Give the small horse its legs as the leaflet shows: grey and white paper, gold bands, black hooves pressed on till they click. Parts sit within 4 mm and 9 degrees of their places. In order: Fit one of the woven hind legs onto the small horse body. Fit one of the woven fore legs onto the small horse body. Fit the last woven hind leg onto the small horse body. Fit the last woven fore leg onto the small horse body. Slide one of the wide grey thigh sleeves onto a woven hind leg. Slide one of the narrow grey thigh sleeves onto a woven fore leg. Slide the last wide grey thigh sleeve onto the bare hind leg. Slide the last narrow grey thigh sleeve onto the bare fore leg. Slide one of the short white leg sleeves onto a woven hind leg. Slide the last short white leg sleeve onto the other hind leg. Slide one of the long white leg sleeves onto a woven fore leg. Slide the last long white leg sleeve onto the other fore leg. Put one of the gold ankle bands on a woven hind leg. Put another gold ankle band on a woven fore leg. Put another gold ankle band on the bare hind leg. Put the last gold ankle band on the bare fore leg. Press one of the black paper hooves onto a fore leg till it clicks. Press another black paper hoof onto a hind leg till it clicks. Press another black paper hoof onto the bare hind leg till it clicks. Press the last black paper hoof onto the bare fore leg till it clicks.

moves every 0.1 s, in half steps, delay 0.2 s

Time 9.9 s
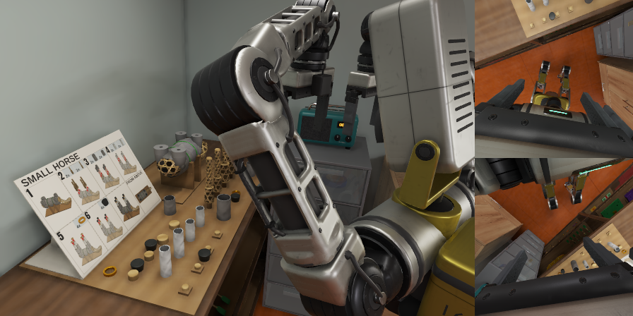C523 R574558431500600500425500434110e637528455 L533554405500600500575500566110e501520344

hold
R500494500 L500494500
R500482500e500482500 L500482500e500482500
R500466500e500464500 L500466500e500464500
R500454500e500456500 L500454500e500456500
R500448500e498456499 L500448500e502456501
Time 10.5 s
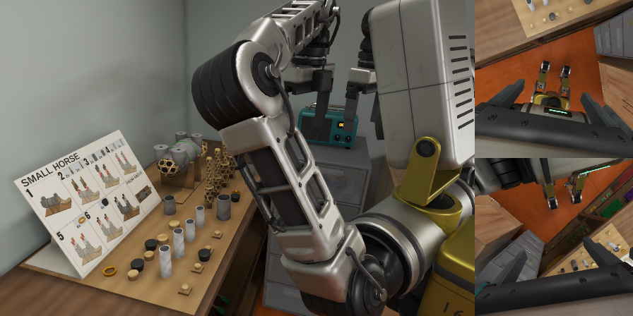C523 R574554431500600500425500434110e637524455 L533550405500600500575500566110e501517344

R500452500e498456499 L500452500e502458501
R500458500e500458500 L500458500e500460500
R500468500e502462501 L500468500e498460499
R500484500e503472503 L500484500e495470497
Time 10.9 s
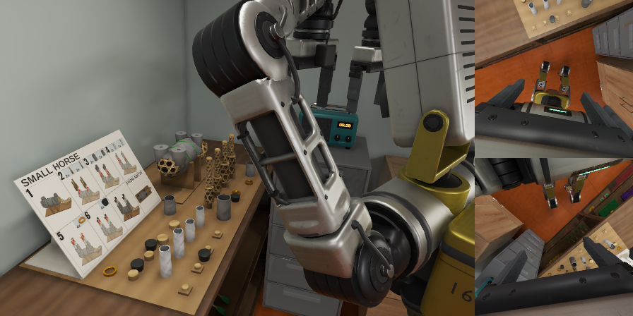C523 R574543431500600500425500434110e637514455 L533539405500600500575500566110e502507344

hold
hold
hold
hold
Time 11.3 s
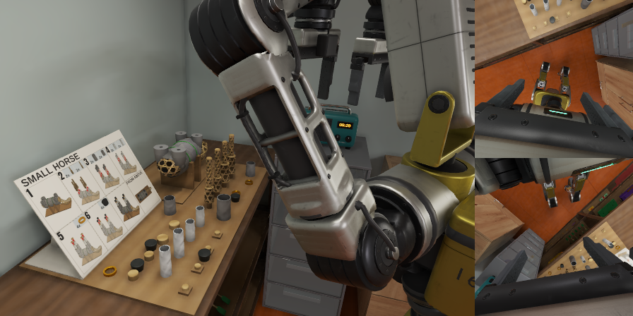C523 R574542431500600500425500434110e637511455 L533537405500600500575500566110e501503344

hold
B500500496
B500500487
B500500475
B500500463
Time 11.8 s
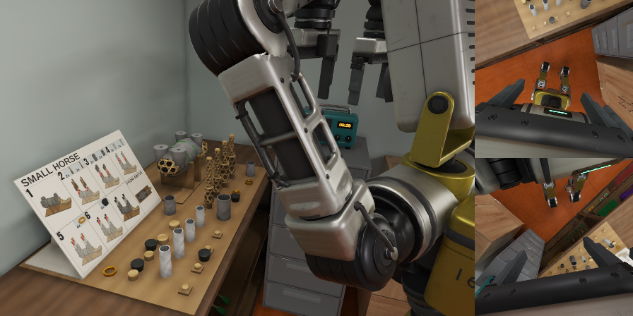C523 R575541431500600500424500435110e639511454 L534537406500600500576500565110e501503345

B500500452
B500500443
R502500499 L502500501 B500500436
B500500430
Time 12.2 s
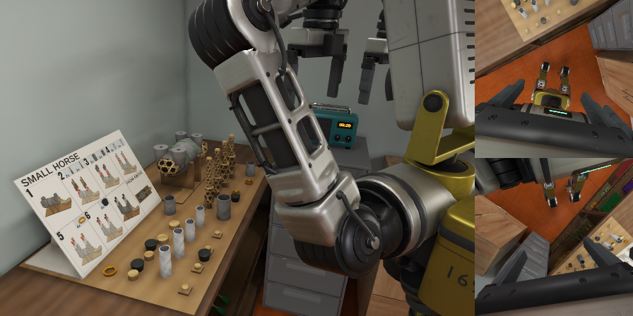C523 R584541432500600500415500447110e651511446 L540537413500600500585500553110e499503357

B500500426
B500500424
B500500424
B500500425
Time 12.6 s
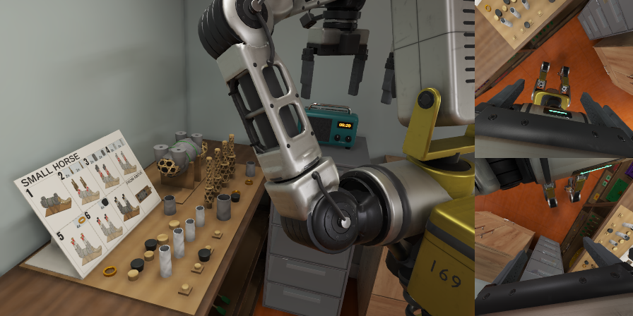C523 R600541431500600500406500467110e668511430 L553537422500600500594500533110e500503378

B500500429
B500500434
B500500441
B500500450
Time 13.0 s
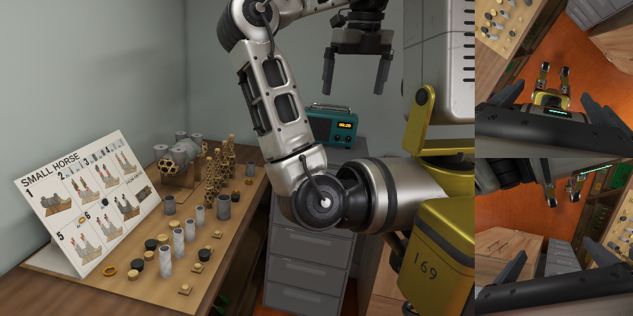C523 R615541427500600500401500488110e681511411 L567537429500600500599500512110e506503396

B500500460
L498500501 B500500471
B500500483
R498500501 B501500494
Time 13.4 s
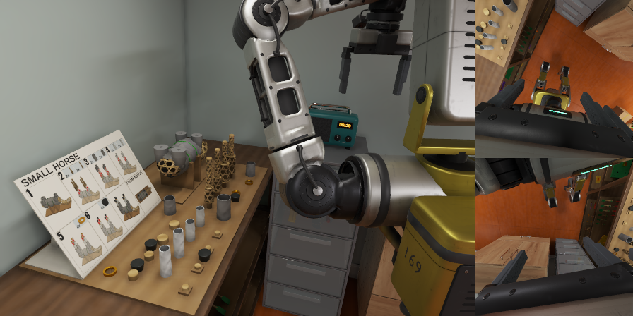C523 R623541423500600500400500501110e686511399 L576537431500600500600500499110e511503407

L498500501 B506500500
B515500501
B524500500
B533500500
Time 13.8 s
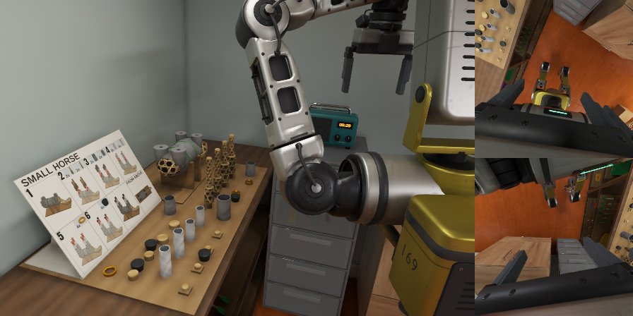C523 R623541425500600500400500502110e687511401 L576537433500600500600500498110e511504410

L501500502 B542500500
B549500499
B555500499
R501500502 B560500499
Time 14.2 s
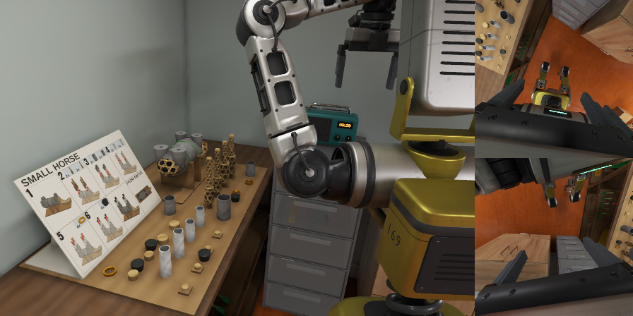C523 R624541443500600500400500502110e687511419 L576537451500600500600500498110e511503428

B564500500
B567500500
B568500499
B568500499
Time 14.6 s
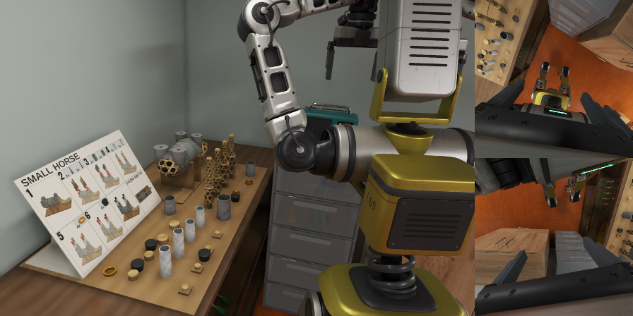C523 R624541471500600500400500502110e688511446 L577537479500600500600500498110e512503456

B567500500
B565500500
B562500499
B557500499
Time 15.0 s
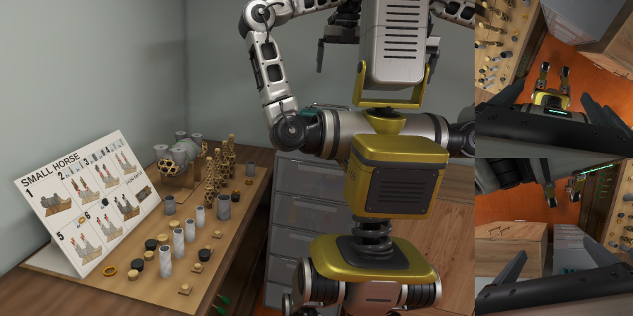C523 R625541501500600500400500502110e688511476 L578537509500600500600500498110e513503486

B551500500
B544500500
B537500500
B529500499
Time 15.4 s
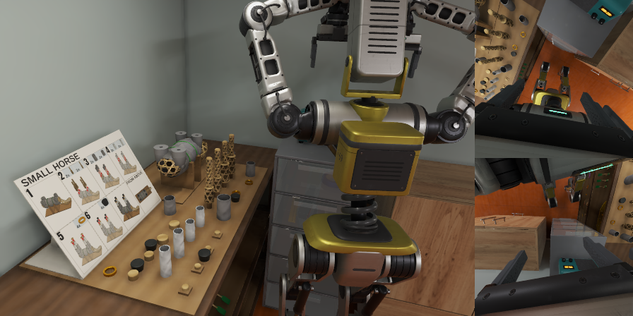C523 R626541524500600500400500502110e689511499 L578537532500600500600500498110e513503509

B520500500
B510500500
B502500501
B499500504
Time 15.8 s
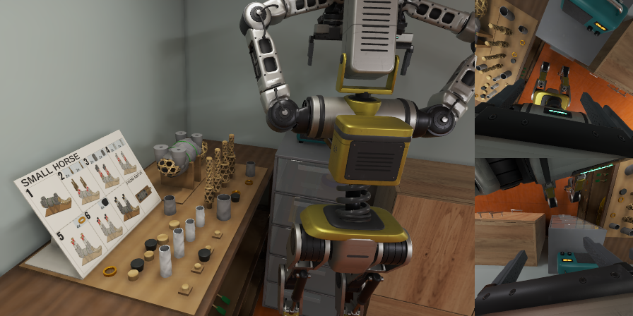C523 R626541533500600500400500502110e689511508 L579537542500600500600500498110e513504518

B500500509
B500500514
B500500519
B501500523
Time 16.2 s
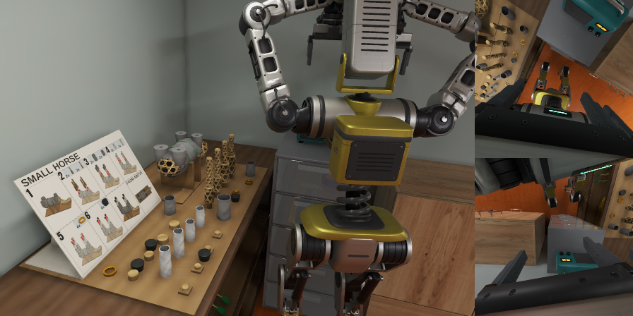C523 R624541534500600500400500500110e688511510 L577537541500600500600500500110e512503516

B501500528
R499500502 L499500502 B500500532
B500500537
B500500541
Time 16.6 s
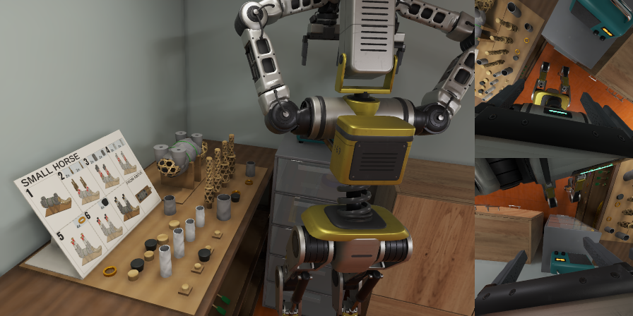C523 R619541536500600500400500492110e685511518 L571537540500600500600500508110e509504509

B500500545
B500500549
L499500498 B500500553
B500500556
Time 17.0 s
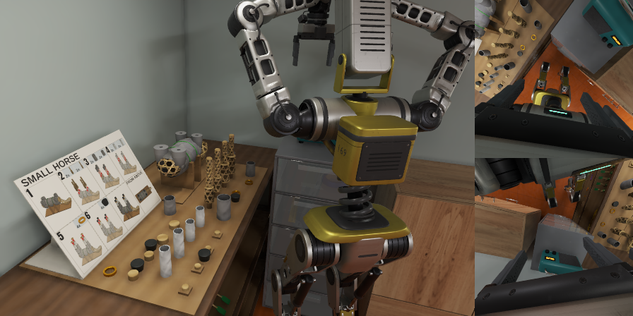C523 R610541540500600500402500478110e677511531 L562537536500600500598500522110e505504498

B500500560
B500500563
B500500567
B500500570
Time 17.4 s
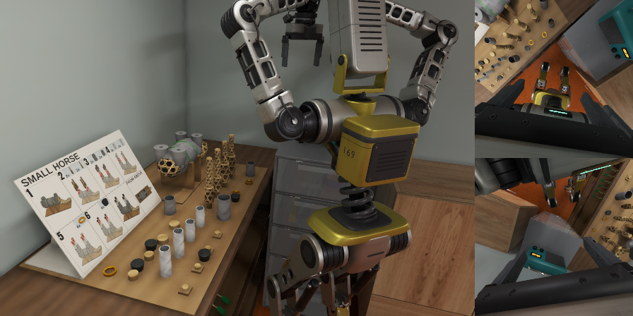C523 R598541542500600500408500461110e665511545 L551537530500600500592500539110e501504482

R498500501 B500500572
B500500574
R500500500 B500500577
B500500579
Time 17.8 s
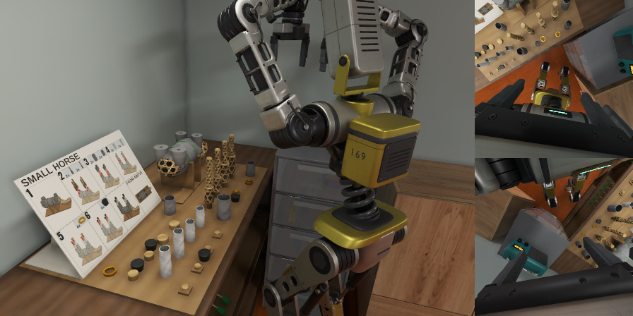C523 R582541542500600500419500442110e647511560 L539537520500600500581500558110e501504462

B500500581
B500500582
B500500584
B500500585
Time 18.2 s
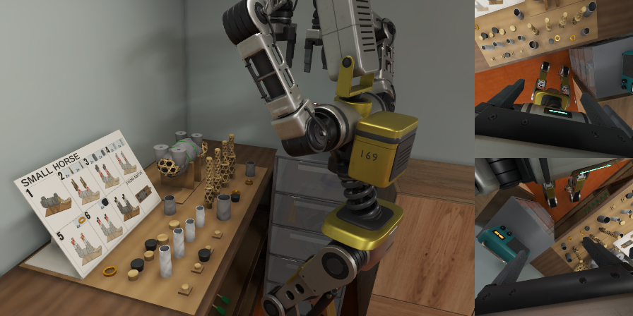C523 R565541538500600500436500423110e624511571 L529537506500600500564500577110e507504440

B500500585
B500500585
B500500586
B500500586
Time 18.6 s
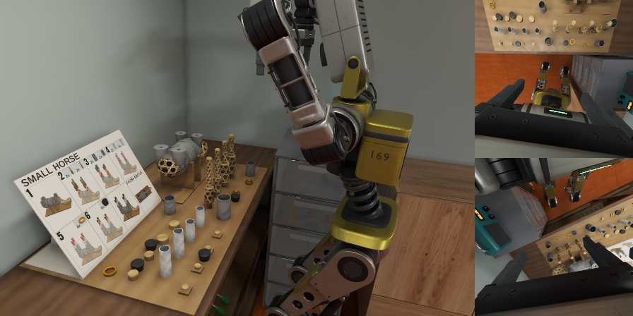C523 R549541529500600500458500409110e598511577 L523537489500600500542500591110e518504420

L499500498 B500500586
B500500585
B500500584
B500500583
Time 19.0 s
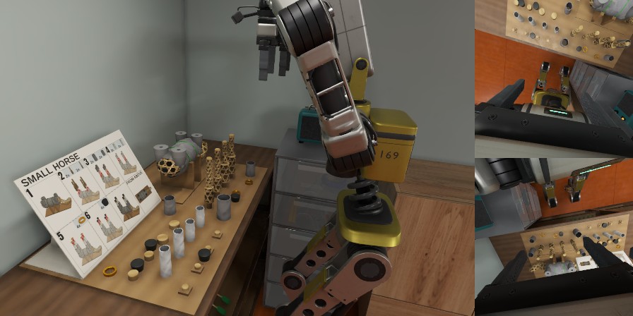C523 R536541516500600500483500401110e570511575 L521537470500600500517500599110e534504402

B500500582
B500500580
B500500578
B500500576
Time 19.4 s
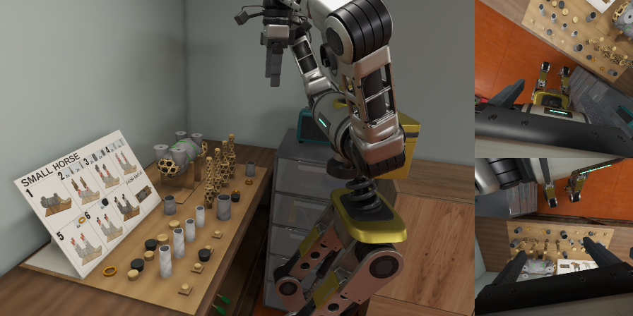C523 R527541501500600500508500400110e545511566 L524537453500600500492500600110e554504390

B500500574
B500500572
B500500569
B500500566
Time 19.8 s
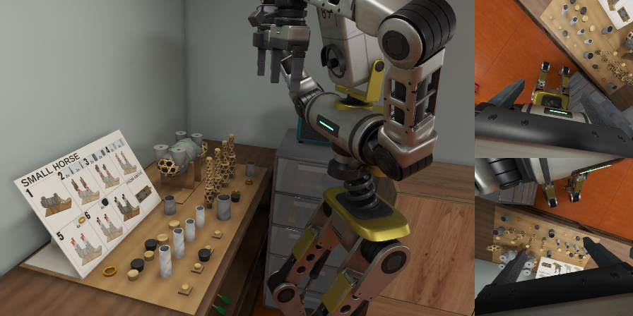C523 R522541486500600500530500405110e525511554 L530537438500600500470500595110e573504384

B500500562
B500500559
B500500555
B500500552
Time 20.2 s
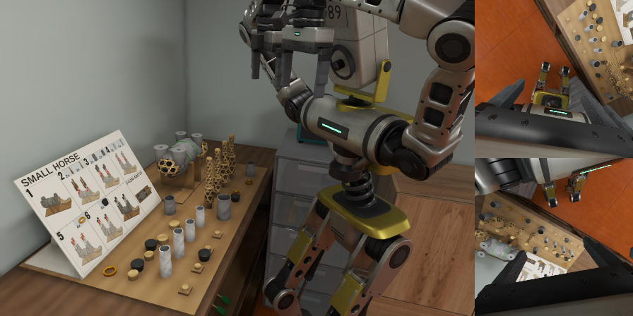C523 R521541472500600500548500412110e511511539 L538537427500600500452500588110e591504383

L499500502 B500500548
B500500544
B500500539
B500500535
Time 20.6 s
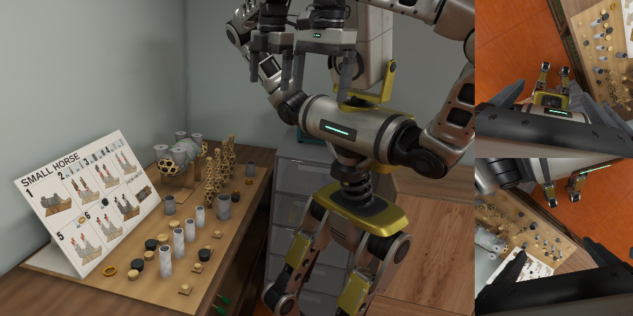C523 R522541462500600500561500421110e502511527 L545537420500600500439500579110e604504384

B500500531
B500500526
B500500522
B500500517
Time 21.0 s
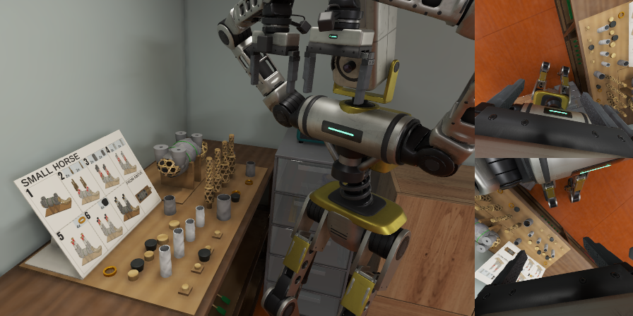C523 R523541455500600500568500427110e497511518 L550537416500600500432500573110e612504385

R499500502 B500500512
B500500508
hold
hold
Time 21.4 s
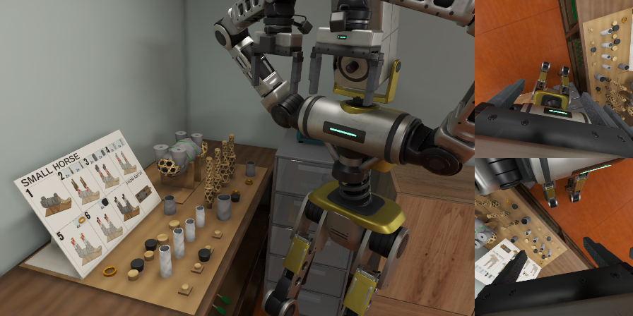C523 R524541453500600500571500430110e495511514 L553537414500600500429500570110e616504386

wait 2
R496502499498502499500
R491502498497506497500
R485504498494512495500e481518506
R478508496489516493500e471530509
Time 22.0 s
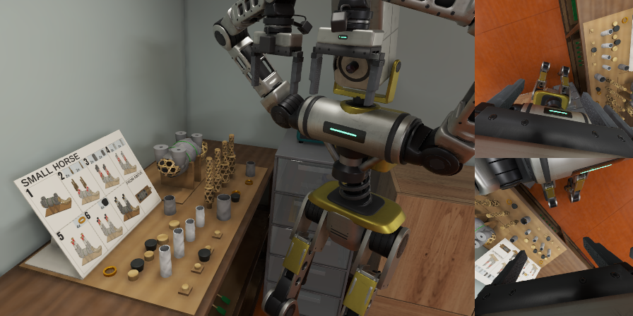C523 R523542453501600499570499429110e494512515 L553537414500600500429500570110e616504386

R472510496486520489500e467536516
R467512495486526488500e466542519
R461516495485532486500e463552524
R453518495483538484500e463560530
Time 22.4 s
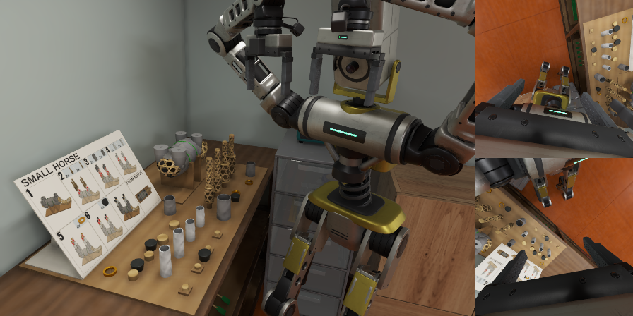C523 R518543452507599490560488421110e487519518 L553537414500600500429500570110e616503386

R448520499482544480500e465568536
R440524503481550479500e469576543
R435528505480558477500e477580549
R430532509482562476500e487580554
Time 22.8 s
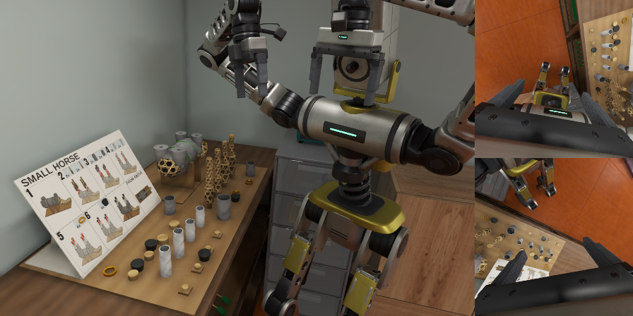C523 R507547451515596474530471409110e480534526 L553537414500600500429500570110e616504386

R424536517484568474500e497582559
R420540526484572474500e509582566
R417542537486576475500e524576572
R416544548487580477500e537568575
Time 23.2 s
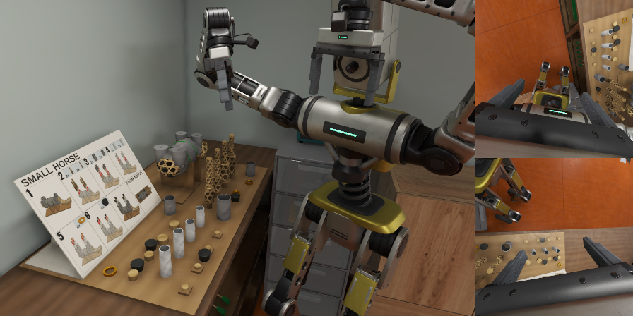C523 R491555454515588454477458412110e479552539 L553537414500600500429500570110e616503386

R419546558489584476500
R423546569490584480500
R427542583493584483500e569536571 Le500500500
R433538591493584485500e580518570
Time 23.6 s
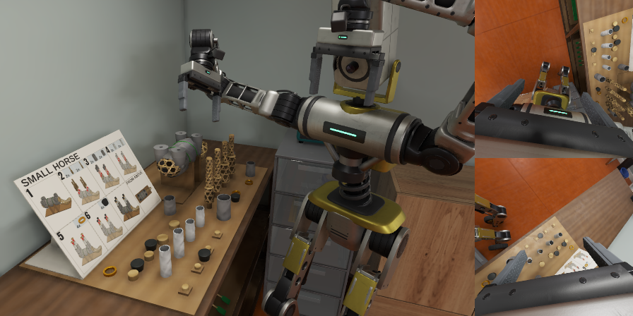C523 R473565465497581442424460448110e489566555 L553537414500600500429500570110e616504386

R442532599497582490500e584506565
R452524604499578496500e583498552
R460516604500572500500e583488546
R470508601501568502500e584476535
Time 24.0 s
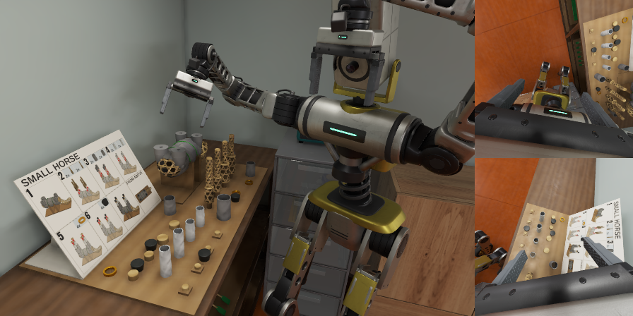C523 R459573486469580449406467505110e507568569 L553537414500600500429500570110e616504386

R479498596502562506500e580472530
R487492589503556510500e573470520
R493486580503548511500e569466515
R496482570505542511500e557464508
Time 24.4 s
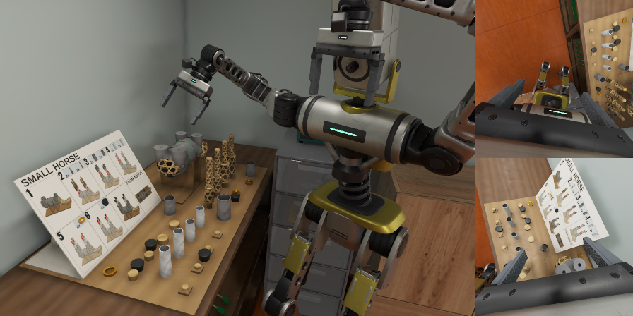C523 R453574508446579471421464550110e525562575 L553537414500600500429500570110e616504386

R499480559505536511500e547466503
R502482548505528509500e540472501
R501484537504520507500e531476499
R501488525504514507500e522480498
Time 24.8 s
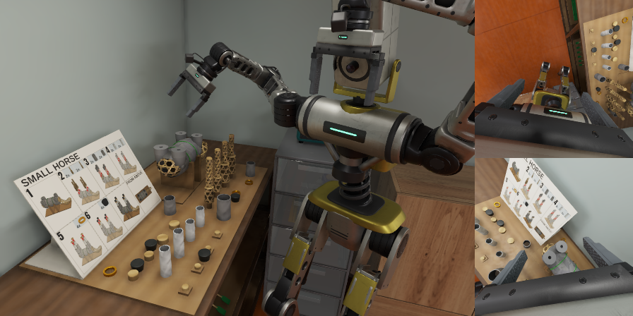C523 R453570522434574492443457569110e536555576 L553537414500600500429500570110e616504386

R500492515502510506500
hold
hold
hold
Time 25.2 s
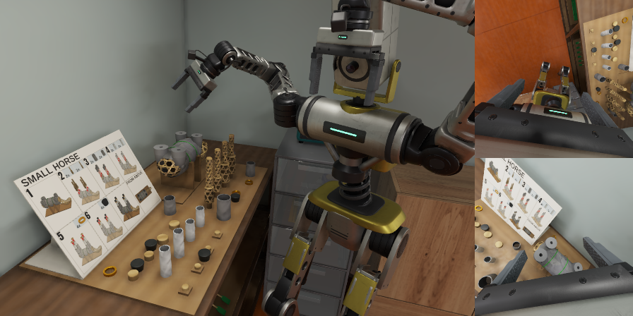C523 R453567527430571500452453574110e539553576 L553537414500600500429500570110e616504386

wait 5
R493498506496504499500
R479496515487512500500e482516501
R465496521481518499500e465528502
R452498529475526499500e454538501
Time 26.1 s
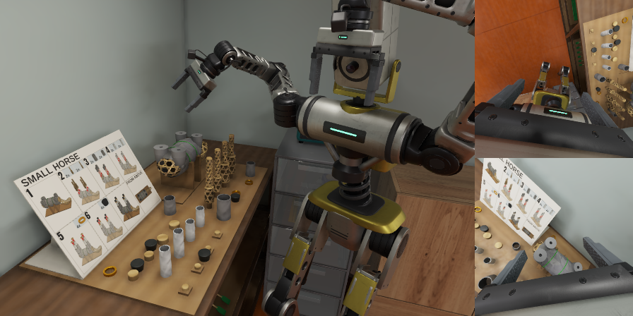C523 R452567528430572500453455576110e537554576 L553537414500600500429500570110e616504386

R442502536468534499500e445546498
R432506537463540496500e433548491
R425510535460544493500e422544484
R420514532462548491500e415542473 Le498498501
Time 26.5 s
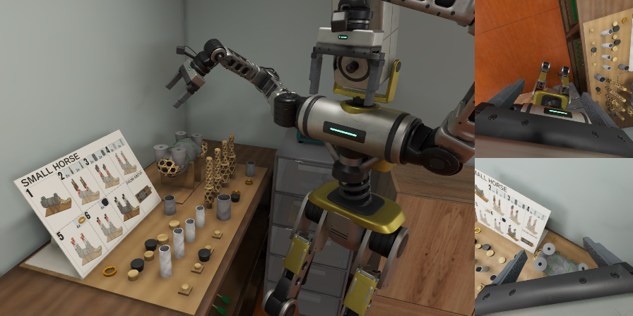C523 R440567535431572499472474592110e525563575 L553537414500600500429500570110e616504386

R420516526463550488500e409534462
R424514517467552487500e410518456
R430506509471554488500e414504449
R439496504476554489500e419492445
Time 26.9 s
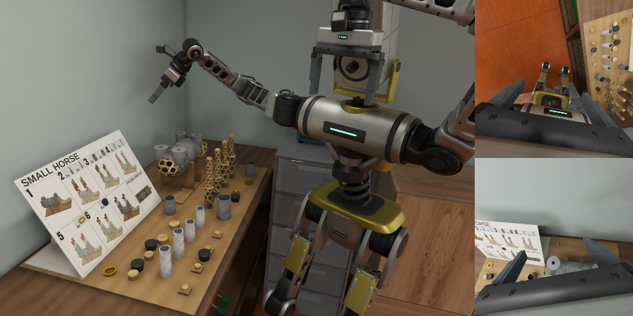C523 R423570541437578501506503600110e506570568 L553537414500600500429500570110e616504386

R448484501482554489500e428478442
R460476499486552489500e438470446
R473468500489548493500
R482464501493542496500
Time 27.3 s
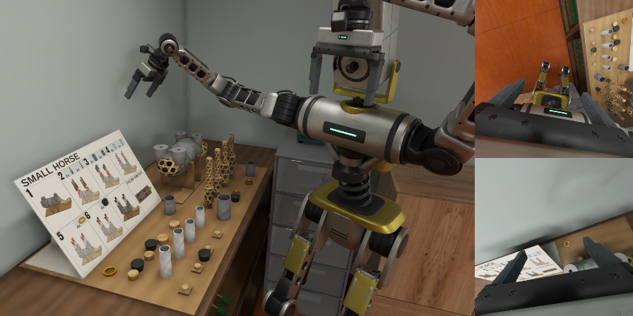C523 R411569542448585511546517587110e490566556 L553537414500600500429500570110e616504386

R490466503495536497500e475470464
R495470504498528499500e485470477 Le501498498
R499478504498518501500
R501488504498510501500
